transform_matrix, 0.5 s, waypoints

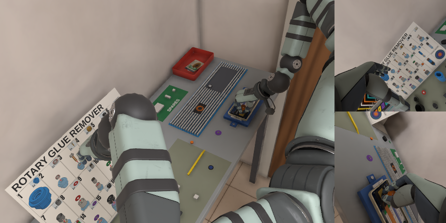R 365 -265 37, 9 -11 -99, 98 19 6, 0, tips 12 30 104, 20 42 106, 6 43 105, -8 36 47. L 468 293 331, 0 0 -100, -100 0 0, 81, tips 13 10 103, 18 -89 104, 3 -89 105, -11 -90 102. Base. Camera 90 513 879, 45 -54 -71, -83 -54 -11
right matrix: -0.182 0.979 0.087 0.365 0.975 0.192 -0.111 -0.265 -0.126 0.064 -0.990 0.037; gripper: 0.000; thumb: 0.012 0.030 0.104; index: 0.020 0.042 0.106; middle: 0.006 0.043 0.105; ring: -0.008 0.036 0.047
left matrix: 0.000 -1.000 -0.002 0.468 -1.000 0.000 0.001 0.293 -0.001 0.002 -1.000 0.331; gripper: 0.081; thumb: 0.013 0.010 0.103; index: 0.018 -0.089 0.104; middle: 0.003 -0.089 0.105; ring: -0.011 -0.090 0.102
base: 0.000 0.000 0.000

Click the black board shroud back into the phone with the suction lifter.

right matrix: -0.183 0.979 0.086 0.362 0.975 0.192 -0.112 -0.267 -0.126 0.063 -0.990 0.024; thumb: 0.016 0.045 0.099; index: 0.018 0.037 0.103; middle: 0.005 0.040 0.103
left matrix: 0.000 -1.000 -0.002 0.467 -1.000 0.000 0.001 0.293 -0.001 0.002 -1.000 0.331
